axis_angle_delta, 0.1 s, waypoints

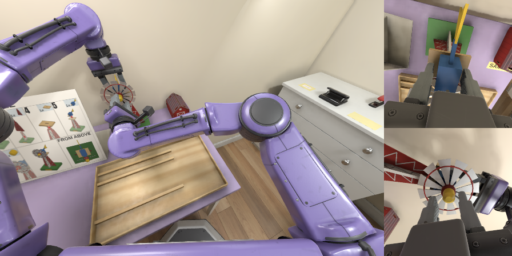R 523 252 227, 92 40 -1, -19 44 88, 36. L 605 289 230, 0 -1 -100, 40 -92 1, 47. Base. Camera 129 -1 516, 67 -2 -74, -3 -100 0

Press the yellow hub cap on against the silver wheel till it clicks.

right position: -4.8 -3.9 0.1; rotation: 0.14 -0.31 -0.94 0.1; gripper: 3.6
left position: -1.2 1.0 4.1; rotation: 0.98 -0.07 0.20 0.9
base: 0.0 0.0 0.0
